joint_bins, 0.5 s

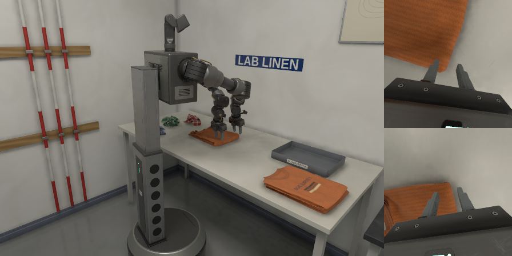R joints 71 -2 -108 57 -47 -17 -45, 612 16 72, 31 17 -94, 22 -97 -11, 44. L joints 74 -16 -122 83 -73 -23 25, 417 -19 72, 23 15 -96, 21 -97 -11, 42. Torso joints 889. Base. Camera -647 -1426 736, 48 81 -32, 86 -51 1

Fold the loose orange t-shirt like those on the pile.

115 129 124 111 149 139 113 96 112 116 117 92 132 133 109 97 128 128 128 128
